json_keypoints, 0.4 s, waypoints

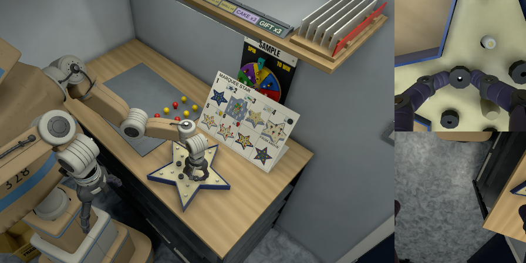R 346 -21 403, 0 0 -100, 0 100 0, 126, tips 0 -74 146, 0 74 147. L 455 355 45, 0 1 -100, -98 -22 0, 18, tips 0 17 146, 0 -17 147. Base. Camera 718 -253 1158, -25 58 -77, 91 41 1
{"right": {"points": [346.4, -20.3, 523.2, 346.4, -93.6, 403.3, 346.2, 52.5, 403.0], "thumb": [0.0, -74.4, 146.1], "index": [0.0, 73.6, 146.7]}, "left": {"points": [455.3, 354.5, 164.6, 437.0, 351.3, 44.5, 474.0, 359.5, 44.7], "thumb": [0.0, 17.2, 145.9], "index": [0.0, -17.4, 146.5]}, "base": [0.0, 0.0, 0.000]}

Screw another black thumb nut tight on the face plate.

{"right": {"points": [346.8, -20.4, 523.2, 346.7, -93.7, 403.3, 346.6, 52.4, 403.1]}, "left": {"points": [456.1, 354.2, 162.4, 448.1, 362.7, 42.4, 464.2, 346.6, 42.4], "thumb": [0.0, 7.2, 142.4], "index": [0.0, -0.4, 140.4]}, "base": [-0.1, 0.2, 0.000]}
